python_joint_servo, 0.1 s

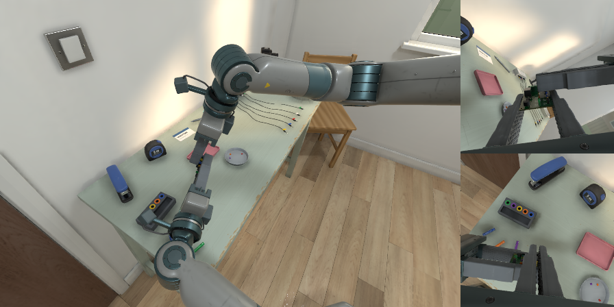R joints 62 21 -61 87 -129 87 29, 736 -73 984, 32 15 -93, 43 -90 0, 4. L joints 23 -9 0 72 79 -63 166, 715 -83 959, 42 -91 0, -31 -14 94, 44. Torso joints 822. Camera 453 230 1390, 37 -62 -69, -85 -53 3
right.servo_j([1.077, 0.367, -1.065, 1.524, -2.249, 1.515, 0.511])
right.gripper.move(0.004)
left.servo_j([0.402, -0.159, 0.003, 1.265, 1.373, -1.098, 2.898])
left.gripper.move(0.044)
torso.move(0.822)

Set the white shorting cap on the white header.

right.servo_j([1.077, 0.367, -1.064, 1.524, -2.248, 1.515, 0.511])
right.gripper.move(0.019)
left.servo_j([0.403, -0.160, 0.005, 1.265, 1.375, -1.095, 2.896])
left.gripper.move(0.034)
